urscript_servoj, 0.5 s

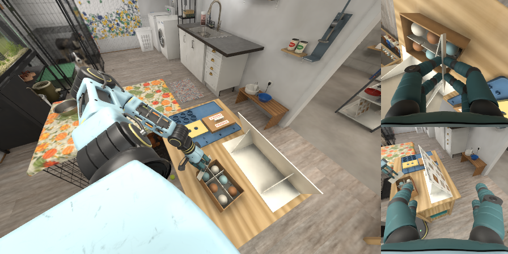R joints 12 41 22 113 -87 90 -128, 477 -286 391, 47 73 -49, 84 -55 -2, 112, tips 19 -66 131, 19 66 131, -19 66 131, -19 -66 131. L joints 19 94 -64 138 55 -29 -19, 308 228 132, 28 -41 -87, -20 86 -47, 0, tips 19 5 129, 19 -11 131, -19 -10 131, -19 6 130. Torso joints 850. Base. Head 52 49. Camera 101 61 707, 41 52 -75, 78 -62 0
servoj([0.2029, 0.7129, 0.3914, 1.9672, -1.5208, 1.5733, -2.2260]) # right
rq_move(0) # right
set_thumb([0.019, -0.066, 0.131]) # right
set_index([0.019, 0.066, 0.131]) # right
set_middle([-0.019, 0.066, 0.131]) # right
set_ring([-0.019, -0.066, 0.131]) # right
servoj([0.3327, 1.6432, -1.1247, 2.4165, 0.9639, -0.5042, -0.3238]) # left
rq_move(255) # left
set_thumb([0.019, 0.005, 0.129]) # left
set_index([0.019, -0.011, 0.131]) # left
set_middle([-0.019, -0.010, 0.131]) # left
set_ring([-0.019, 0.006, 0.130]) # left
set_torso([0.850])
set_base([0.000, 0.000, 0.0000])
set_head([0.8994, 0.8516])

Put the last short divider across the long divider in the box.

servoj([0.2028, 0.7130, 0.3921, 1.9667, -1.5198, 1.5739, -2.2267]) # right
servoj([0.5273, 1.1462, -1.0470, 2.3317, 1.0101, -1.3507, -0.3792]) # left
rq_move(254) # left
set_thumb([0.019, 0.001, 0.127]) # left
set_index([0.019, -0.006, 0.130]) # left
set_middle([-0.019, -0.006, 0.129]) # left
set_ring([-0.019, 0.002, 0.128]) # left
set_base([0.000, 0.000, 0.0003])
